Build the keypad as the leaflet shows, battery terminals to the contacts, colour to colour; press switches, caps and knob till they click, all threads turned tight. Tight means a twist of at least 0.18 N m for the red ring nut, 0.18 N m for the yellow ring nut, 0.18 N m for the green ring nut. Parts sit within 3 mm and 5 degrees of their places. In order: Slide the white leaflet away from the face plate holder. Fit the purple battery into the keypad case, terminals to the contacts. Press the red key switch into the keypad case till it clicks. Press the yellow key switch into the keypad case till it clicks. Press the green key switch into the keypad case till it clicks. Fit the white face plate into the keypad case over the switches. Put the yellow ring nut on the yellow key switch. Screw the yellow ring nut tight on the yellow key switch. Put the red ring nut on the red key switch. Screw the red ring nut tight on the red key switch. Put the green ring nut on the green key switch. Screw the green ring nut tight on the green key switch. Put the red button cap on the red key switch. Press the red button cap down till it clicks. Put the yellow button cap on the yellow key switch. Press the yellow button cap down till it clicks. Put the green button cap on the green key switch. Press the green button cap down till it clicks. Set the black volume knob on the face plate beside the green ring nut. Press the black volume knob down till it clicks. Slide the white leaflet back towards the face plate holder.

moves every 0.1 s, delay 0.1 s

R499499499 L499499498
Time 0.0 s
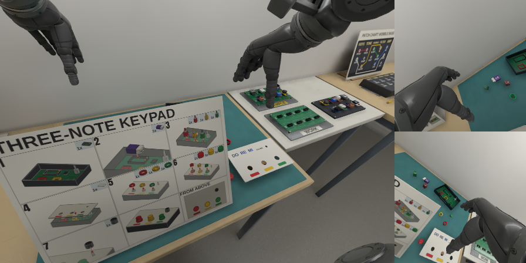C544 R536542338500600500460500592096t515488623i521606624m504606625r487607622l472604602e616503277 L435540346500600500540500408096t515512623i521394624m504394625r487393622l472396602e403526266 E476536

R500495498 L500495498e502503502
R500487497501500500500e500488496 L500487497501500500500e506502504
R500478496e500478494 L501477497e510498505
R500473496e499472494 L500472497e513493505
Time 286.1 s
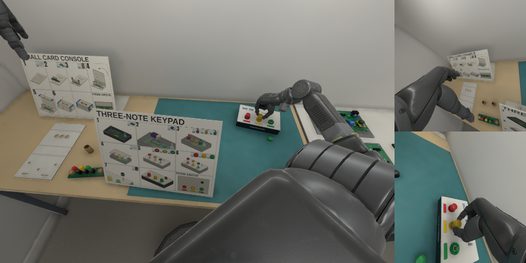C552 R577639387500600502431499572009t516529624i516560626m507545563r490543556l478542551e607594295 L402541350500600500558500418096t515512623i521394624m504394625r487393622l472396602e407546274 E465552

R500505499
R500504499
hold
hold
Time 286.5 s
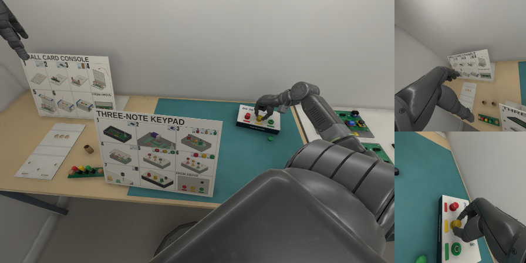C552 R577641387500600502431499572009t516529624i516560626m507545563r490543556l478542551e607595295 L402541350500600500558500418096t515512623i521394624m504394625r487393622l472396602e407546274 E465552

Rt501509498i501491497
Rt500502500i500498500
Rt500499500i500501500
Rt500499500i500501500
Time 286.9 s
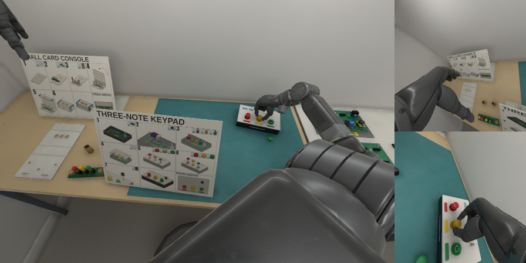C552 R577641387500600502431499572011t516528625i515562626m507545563r490543556l478542551e607595295 L402541351500600500558500418096t515512623i521394624m504394625r487393622l472396602e407546274 E465552

Rt500498500i500502500
Rt500498500i500502500
Rt500496500i500504500
Rt500498500i500505500m500500502r500499502l500499501
Rt500501500m500498506r500496503l500499503
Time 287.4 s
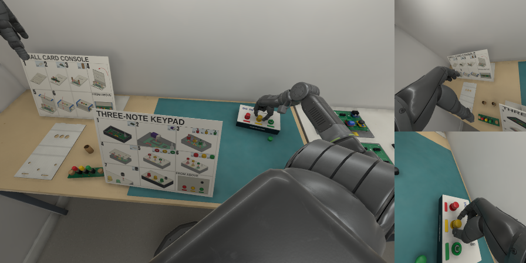C552 R577641387500600501431499572016t516525625i515565626m507545563r490543556l478542551e607595295 L402541350500600500558500418096t515512623i521394624m504394625r487393622l472396602e407546274 E465552

Ri500501499m500499504r500499505l500499503
R499497499m500500505r500499504l501499505
R499492499499500500500m500501504r500500506l500500503
R500487499t499500500l500500503
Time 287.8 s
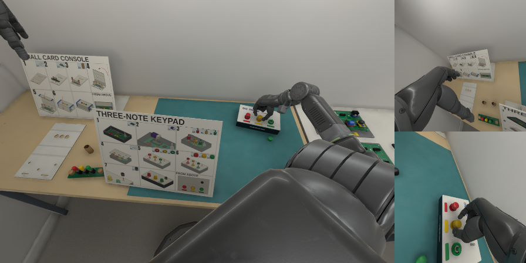C552 R577641387500600501431499572015t516526625i516567625m507544569r490541561l478540556e607595295 L402541350500600500558500418096t515512623i521394624m504394625r487393622l472396602e407546274 E465552

R500485499r500500504
R499488498m500500502
R499492499l501499502
hold
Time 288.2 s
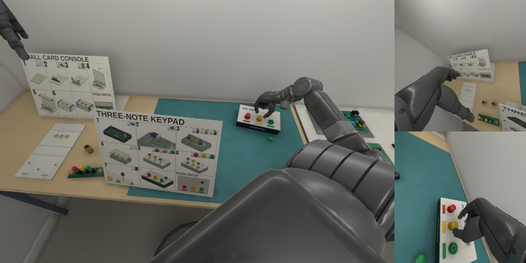C552 R577636387500600501431500572015t515526624i516567625m507545572r490541566l478540558e608593295 L402541350500600500558500418096t515512623i521394624m504394625r487393622l472396602e407546274 E465552

Rm500500501
hold
Rt500504500i499497500m500499502
R500499499t500505500
R501500499t500505500i500496500
Rt500505500i500496500
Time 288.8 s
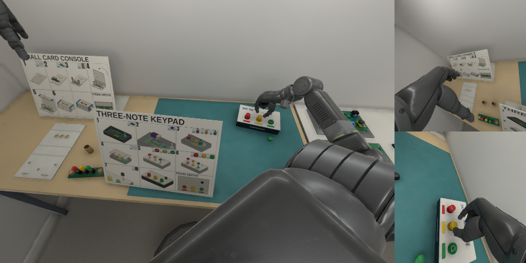C552 R577636387500600501431500572011t515529625i515565625m507544574r490541566l479539559e608593295 L402541350500600500558500418096t515512623i521394624m504394625r487393622l472396602e407546274 E465552

R500500499t500505500i501496500
R499500499t500505500i501496500
R499500498t500505500i501496500
R499500499t500505500i500496500
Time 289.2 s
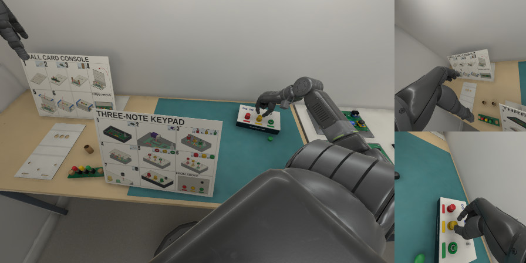C552 R577636387500600501431500572002t515535625i516561625m507543574r490541566l479539559e608593295 L402541350500600500558500418096t515512623i521394624m504394625r487393622l472396602e407546274 E465552

R500501499t500505500i500496500
R500502499t500505500i500496500
R499503499i501495500
R499504499i501495500
